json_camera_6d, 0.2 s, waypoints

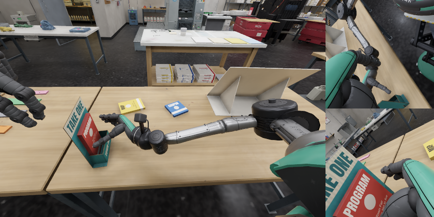R -223 73 455, -97 25 -2, -18 -64 74, 96, tips 16 -18 121, 21 108 123, 4 111 123, -13 111 119, -28 109 99. L -269 11 204, -8 74 67, -100 -5 -6, 96, tips 16 13 123, 23 -104 125, 6 -106 125, -10 -40 66, -22 -39 60. Base. Camera 493, 3 -75 -66
{"right": {"position": [-0.223, 0.073, 0.455], "rotation": [-0.170, -0.723, -0.670, -0.182, -0.645, 0.742], "gripper": 0.096, "thumb": [0.016, -0.018, 0.121], "index": [0.021, 0.108, 0.123], "middle": [0.004, 0.111, 0.123], "ring": [-0.013, 0.111, 0.119], "little": [-0.028, 0.109, 0.099]}, "left": {"position": [-0.269, 0.011, 0.204], "rotation": [0.014, 0.671, -0.741, -0.997, -0.049, -0.063], "gripper": 0.096, "thumb": [0.016, 0.013, 0.123], "index": [0.023, -0.104, 0.125], "middle": [0.006, -0.106, 0.125], "ring": [-0.010, -0.040, 0.066], "little": [-0.022, -0.039, 0.060]}, "base": [0.000, 0.000, 0.000]}

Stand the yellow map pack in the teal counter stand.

{"right": {"position": [-0.193, 0.049, 0.462], "rotation": [-0.175, -0.726, -0.665, -0.192, -0.637, 0.747], "gripper": 0.096, "thumb": [0.016, -0.020, 0.119], "index": [0.021, 0.116, 0.120], "middle": [0.004, 0.113, 0.122], "ring": [-0.013, 0.113, 0.118], "little": [-0.028, 0.112, 0.097]}, "left": {"position": [-0.268, 0.011, 0.204], "rotation": [0.015, 0.675, -0.738, -0.997, -0.050, -0.065], "gripper": 0.096, "thumb": [0.016, 0.013, 0.123], "index": [0.023, -0.106, 0.124], "middle": [0.006, -0.106, 0.125], "ring": [-0.010, -0.040, 0.066], "little": [-0.021, -0.039, 0.060]}, "base": [0.000, 0.000, 0.001]}
